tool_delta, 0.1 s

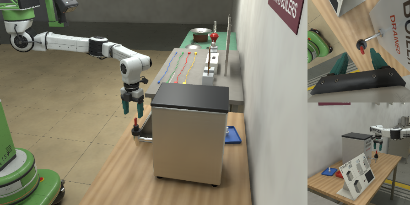R -110 612 1131, 0 100 0, 87 0 -49, 67. Base. Camera 888, -1 44 90, 100 3 0

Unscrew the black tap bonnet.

R496512525500500500500 B500500500
